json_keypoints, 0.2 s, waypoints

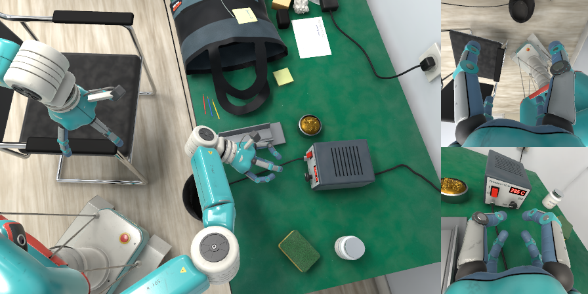R 614 -418 84, 34 -87 -37, -91 -21 -35, 39, tips 0 -26 123, 26 0 123, 0 26 123, -26 0 123. L 416 -53 322, 0 0 -100, 0 -100 0, 126, tips 0 73 123, 73 0 123, 0 -73 123, -73 0 123. Camera 350 -410 982, 25 15 -96, 54 -84 0
{"right": {"points": [573.4, -313.9, 128.4, 640.9, -411.6, 94.3, 587.2, -424.0, 74.1], "thumb": [0.0, -25.9, 123.3], "index": [25.9, 0.0, 122.9], "middle": [0.0, 26.1, 123.1], "ring": [-25.6, 0.0, 123.1]}, "left": {"points": [416.1, -52.6, 442.2, 415.9, -125.7, 322.3, 415.9, 20.4, 322.2], "thumb": [0.0, 72.7, 123.1], "index": [72.8, 0.0, 123.1], "middle": [0.0, -72.8, 123.1], "ring": [-72.8, 0.0, 123.1]}}

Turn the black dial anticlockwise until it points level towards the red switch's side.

{"right": {"points": [575.6, -327.9, 123.6, 644.6, -424.3, 89.0, 591.5, -437.0, 68.0], "index": [25.8, 0.0, 122.4], "middle": [0.0, 25.8, 123.3], "ring": [-25.9, 0.0, 123.2]}, "left": {"points": [415.7, -52.5, 442.3, 415.7, -125.6, 322.4, 415.6, 20.5, 322.3]}}
